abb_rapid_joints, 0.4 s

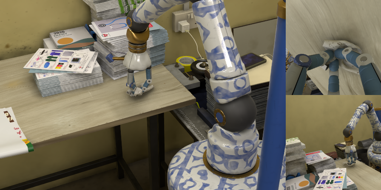R joints 37 21 7 109 3 50 68, 433 -202 791, 4 7 -100, -18 -98 -8, 3, tips 0 -7 146, 10 5 147, -9 6 146. Torso joints 359. Camera -121 1049 1648, 33 -77 -54, -93 -37 -4
MoveAbsJ [36.9,20.6,6.6,109.4,3.4,50.2,67.5], vmax, fine, tool0;
g_MoveTo 3.3;
Set_thumb [0.0,-7.2,145.9];
Set_index [9.5,5.2,146.7];
Set_middle [-8.8,6.4,146.5];
Set_torso [358.6];

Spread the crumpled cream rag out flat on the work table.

MoveAbsJ [46.7,17.5,9.8,105.6,23.0,59.9,56.6], vmax, fine, tool0;
g_MoveTo 0.0;
Set_thumb [0.0,-1.0,142.7];
Set_index [4.2,2.2,144.0];
Set_middle [-4.1,2.2,144.1];
